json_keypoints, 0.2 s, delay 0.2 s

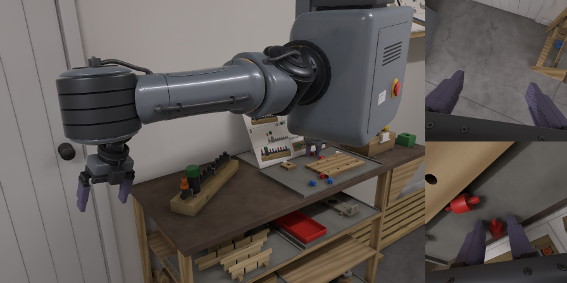R 357 -639 27, 23 -25 -94, 75 66 0, 35. L 407 433 269, 31 16 -94, -15 -97 -21, 94. Base. Camera -290 824 692, 61 -71 -36, -77 -64 -5
{"right": {"points": [329.6, -608.7, 140.2, 336.5, -657.5, 27.4, 377.5, -621.0, 27.5]}, "left": {"points": [369.7, 414.2, 381.9, 398.2, 377.7, 257.3, 414.8, 488.0, 281.0]}, "base": [0.0, 0.0, 0.000]}

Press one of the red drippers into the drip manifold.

{"right": {"points": [329.4, -608.8, 140.3, 345.5, -649.3, 27.5, 367.9, -629.4, 27.5]}, "left": {"points": [369.7, 414.2, 382.2, 398.2, 377.7, 257.6, 414.8, 488.0, 281.3]}, "base": [0.2, 0.2, 0.000]}
